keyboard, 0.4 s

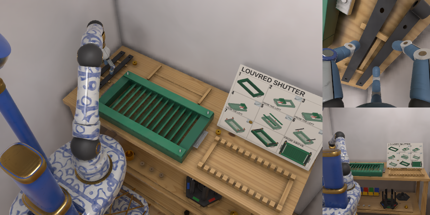R -319 1166 1194, 0 100 1, -83 0 56, 71, tips 0 -44 147, 37 22 147, -37 22 147. Base. Camera 1220, -2 78 63, 100 3 0

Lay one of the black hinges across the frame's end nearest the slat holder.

> d27 f21 w5 x15 thumb 0 5 0 index -5 -3 0 middle 5 -3 0
